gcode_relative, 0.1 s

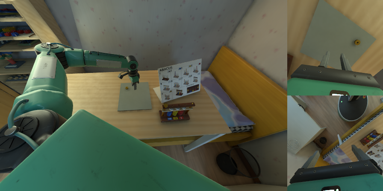R 375 -418 463, 0 0 -100, 0 100 0, 110. L 562 343 116, -1 0 -100, 62 78 0, 36. Base. Head 27 51. Camera 122 34 661, 56 29 -78, 45 -89 0

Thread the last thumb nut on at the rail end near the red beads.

T2 G91 G1 X1.5 Y6.4 Z-2.1 A-0.1 B0.1 C4.0 S36.1
